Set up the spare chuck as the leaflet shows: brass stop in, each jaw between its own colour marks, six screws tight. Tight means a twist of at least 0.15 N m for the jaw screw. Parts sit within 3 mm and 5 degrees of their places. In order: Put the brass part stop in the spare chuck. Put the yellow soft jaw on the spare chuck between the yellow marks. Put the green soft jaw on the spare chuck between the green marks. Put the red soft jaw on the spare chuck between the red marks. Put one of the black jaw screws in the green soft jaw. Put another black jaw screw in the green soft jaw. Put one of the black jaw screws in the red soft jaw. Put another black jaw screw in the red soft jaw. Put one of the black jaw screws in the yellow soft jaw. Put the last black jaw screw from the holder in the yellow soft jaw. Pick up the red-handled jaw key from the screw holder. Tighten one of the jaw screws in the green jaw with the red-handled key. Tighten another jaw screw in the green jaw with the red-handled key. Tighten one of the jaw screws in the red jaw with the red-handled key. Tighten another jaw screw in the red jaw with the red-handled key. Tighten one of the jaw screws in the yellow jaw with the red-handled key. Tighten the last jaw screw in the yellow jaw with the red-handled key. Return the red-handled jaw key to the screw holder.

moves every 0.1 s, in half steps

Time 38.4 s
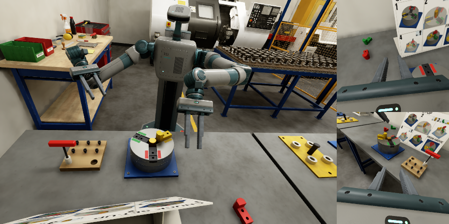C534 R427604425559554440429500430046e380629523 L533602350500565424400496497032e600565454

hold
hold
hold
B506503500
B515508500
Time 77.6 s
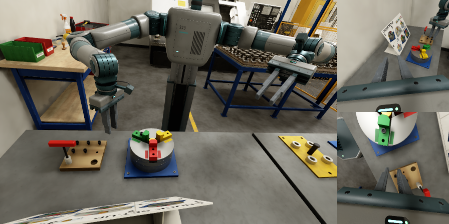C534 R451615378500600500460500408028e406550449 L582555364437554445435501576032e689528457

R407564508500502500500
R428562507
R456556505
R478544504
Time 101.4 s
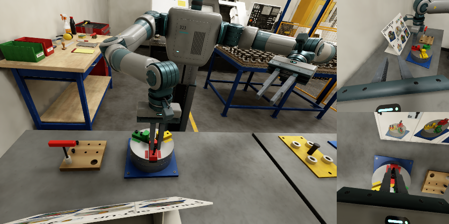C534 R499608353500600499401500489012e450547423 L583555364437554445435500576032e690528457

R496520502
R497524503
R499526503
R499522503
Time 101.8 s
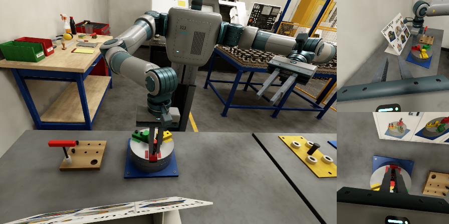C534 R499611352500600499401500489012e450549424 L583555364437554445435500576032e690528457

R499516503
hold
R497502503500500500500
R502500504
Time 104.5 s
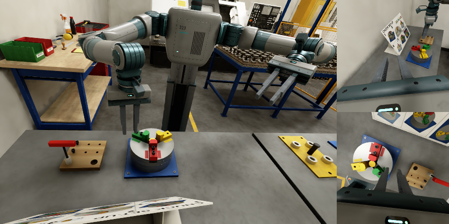C534 R473601364500600499407500464028e424546434 L582555364437554445435500576032e690528457

R374522532502462499500
R374530523501462502500
R373536512501462502500
R376542502500462500500
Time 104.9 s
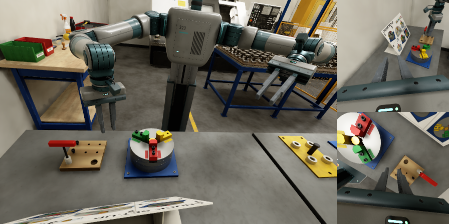C534 R451605368500600499418500443028e411546444 L582555364437554445435500576032e690528457

R378548494502464499500
R383554490500464500500
R390558487500464500500
R397560488498466501500
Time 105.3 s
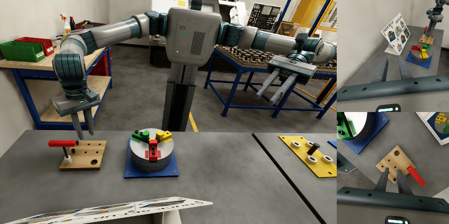C534 R431615367501600500432501427028e406548448 L582555364437554445435501576032e690528457

R418562489498474501500
R439560493498482501500
R465552496
R482540499
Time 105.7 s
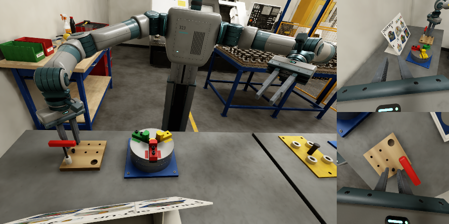C534 R419625365501600500442501419028e406551449 L582555364437554445435501576032e690528457

R495524503
R499510503
hold
hold
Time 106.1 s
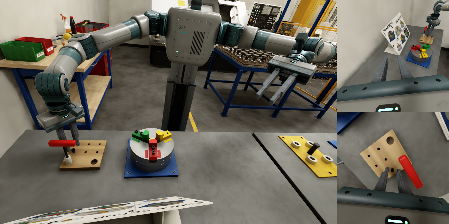C534 R418629365501600500442500419028e407553449 L582555364437554445435501576032e690528457

R499498503
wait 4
R503498501
hold
hold
hold
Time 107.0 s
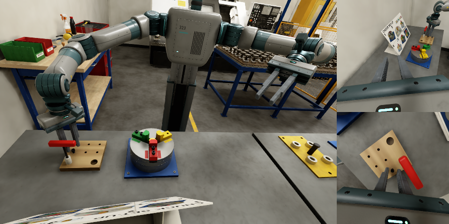C534 R418629364501600500442500419028e407553449 L582555364437554445435501576032e690528457

hold
R500512504501500502500
R500524504
R502530504
R502524504
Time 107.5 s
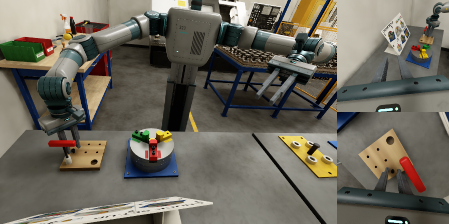C534 R418632365500600500442500419028e408554449 L582555364437554445435501576032e690528457

R502514504
hold
hold
hold
R499498503500500500472
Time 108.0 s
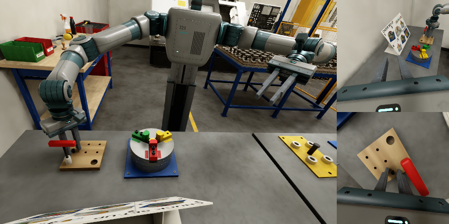C534 R419634365500600500442500419028e408555449 L582555364437554445435501576032e690528457

hold
hold
hold
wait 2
R501476502
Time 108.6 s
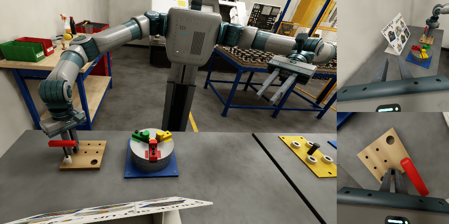C534 R419634365500600500442500419012e408555449 L582555364437554445435501576032e690528457

R503452503
R512424508500496500500
R527412516500490500500
R553408529500478500500
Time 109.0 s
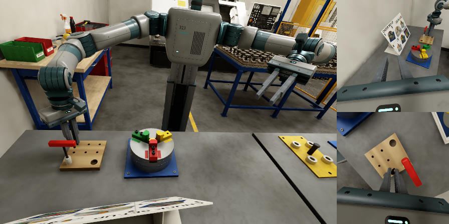C534 R421622366499600500445499417012e405551450 L582555364437554445435501576032e690528457

R577414539500464500500
R595422549502454499500
R603430552502450499500
R609436551504448498500
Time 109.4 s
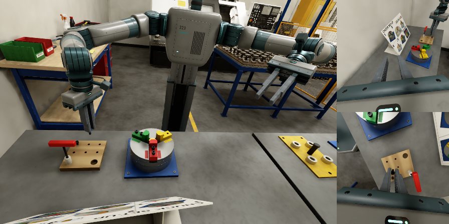C534 R437609374499600499468499405012e402546452 L582555364437554445435501576032e690528457

R611440550502448499500
R618446545502446499500
R622452541502446499500
R627460532502446499500
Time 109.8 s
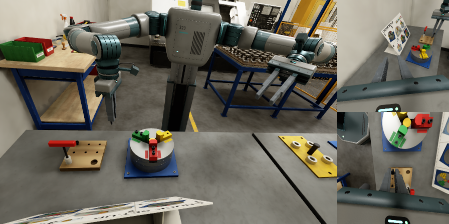C534 R455600380499600499496499400012e405543448 L582555364437554445435501576032e690528457

R630468524502448499500
R632476514502448499500
R632482505502448499500
R633492498502448499500
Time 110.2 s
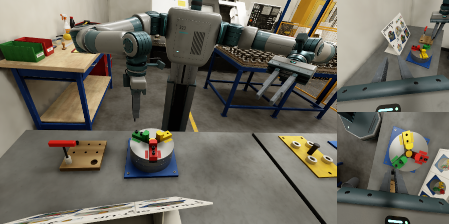C534 R480596382499600500531501405012e416542439 L582555364437554445435501576032e690528457

R632498494500448500500
R626510492499452498500
R615520491499458498500
R590536494499472498500
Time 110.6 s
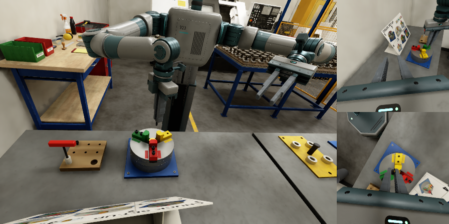C534 R502598381499600501556501417012e431542430 L583555364437554445435500576032e690528457

R560548497499484498500
R530548499
R510542502
R501524502
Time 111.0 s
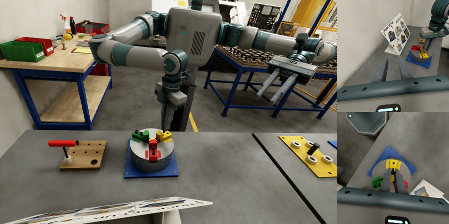C534 R508606380500600500559501420012e438546427 L583555364437554445435501576032e690528457

hold
R497500503498500501500
hold
hold
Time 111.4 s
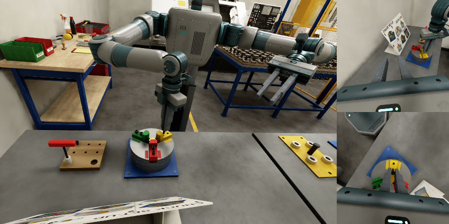C534 R508607380499600500559500420012e438547428 L583555364437554445435500576032e690528457

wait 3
R496498502
hold
hold
R496504502
R496508502
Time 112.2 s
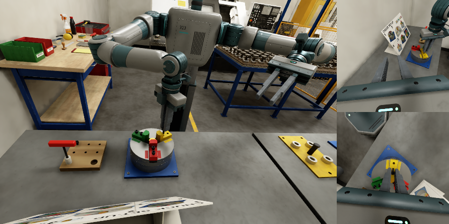C534 R507607380499600500559500419012e437547428 L583555364437554445435500576032e690528457

R496516502
R498520501
R499526503
R499528503
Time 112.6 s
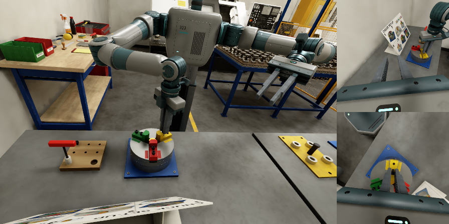C534 R507611380499600500559500419012e437549428 L583555364437554445435500576032e690528457

R499524503
R499516503
hold
R497502503
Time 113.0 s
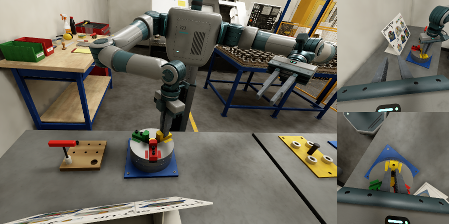C534 R507614380499600500559500420012e438551428 L583555364437554445435500576032e690528457

hold
hold
R497500503502500499516
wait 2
R497500503500500500500
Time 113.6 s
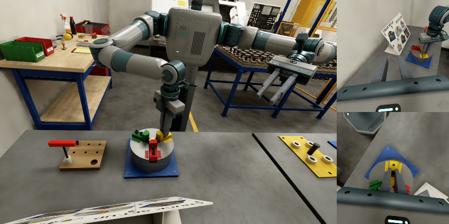C534 R507614380500600500559500420012e438551428 L583555364437554445435500576032e690528457

hold
hold
hold
hold
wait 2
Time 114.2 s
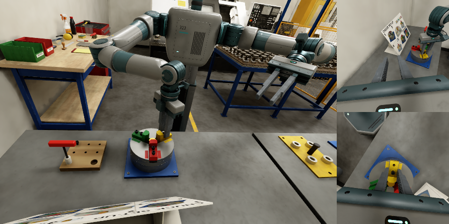C534 R507614380499600500559501420028e438551428 L583555364437554445435500576032e690528457

R497476503
R493454503
R470440501
R441444501
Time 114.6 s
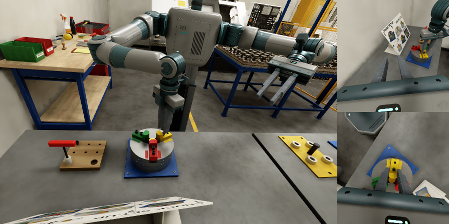C534 R506609380499600500559500420028e436548428 L583555364437554445435500576032e690528457

R404464498
R380486498
R369506497
R367516497
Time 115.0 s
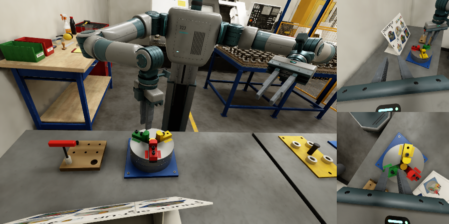C534 R485605379500600500559500420028e423545434 L582555364437554445435501576032e690528457

R369522497
R369524497
R369526497
R367526497
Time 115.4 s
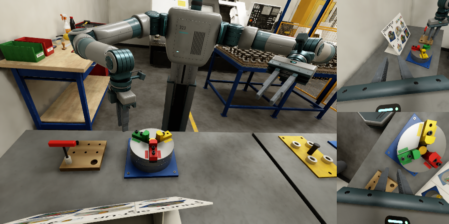C534 R463610378500600500560500420028e411546443 L583555364437554445435500576032e690528457

R367526497
R367528497
R369530498
R371532498
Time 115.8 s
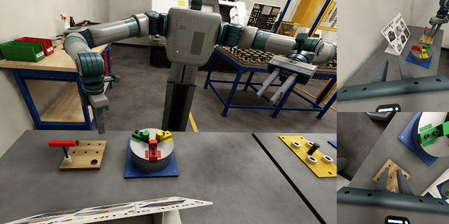C534 R440615377500600500560500420028e402546452 L582555364437554445435501576032e690528457

R376536498
R384538496
R403544499498500501500
R425546499
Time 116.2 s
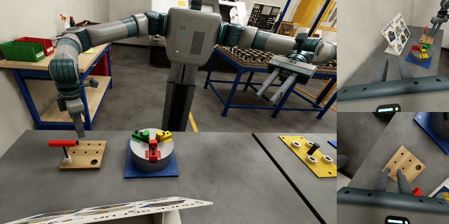C534 R421622376500600500560500420028e397548458 L582555364437554445435501576032e690528457

R452544500
R474538501
R492526502
hold
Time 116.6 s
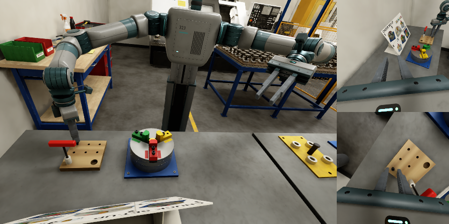C534 R416629376500600500560500420028e397551459 L582555364437554445435501576032e690528457

R501500502
hold
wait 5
R503498501
hold
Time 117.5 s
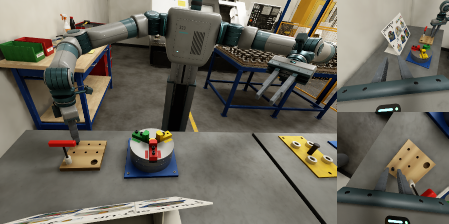C534 R416629376500600500560500420028e397551459 L582555364437554445435501576032e690528457

hold
hold
R500512504
R500524504
R501530506
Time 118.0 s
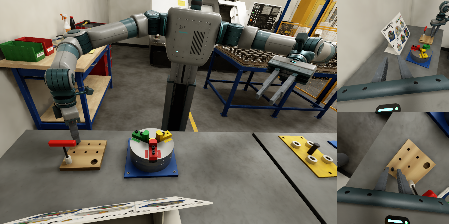C534 R417630376500600500560500420028e397551459 L582555364437554445435501576032e690528457

R500526504499500498500
hold
hold
hold
